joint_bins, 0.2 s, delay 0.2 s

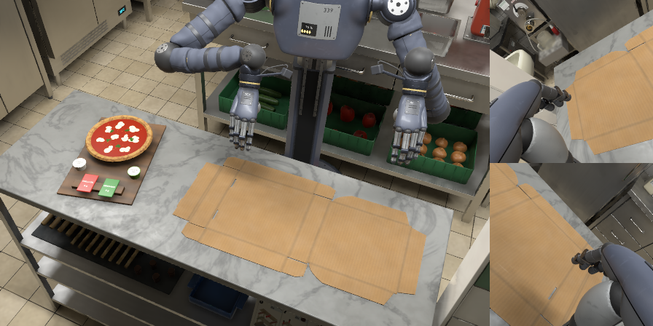R joints 52 45 -58 132 36 -98 68, 460 -148 169, 0 0 -100, 100 0 0, 96, tips 15 -12 123, 21 106 124, 4 106 125, -13 107 122, -28 104 102. L joints 36 30 -9 125 33 -115 26, 504 257 246, 0 0 -100, -100 0 0, 96, tips 15 12 123, 21 -106 124, 4 -106 125, -13 -107 122, -28 -104 102. Torso joints 769. Base. Camera 1499 37 1149, -68 -13 -72, -20 98 1

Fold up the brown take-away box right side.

128 128 128 128 128 128 128 255 128 128 128 128 128 128 128 128 128 128 128 128 128 128 128 128 128 129 129 128 128 128 255 128 128 128 128 128 128 128 128 128 128 128 128 128 128 128 128 127 128 115
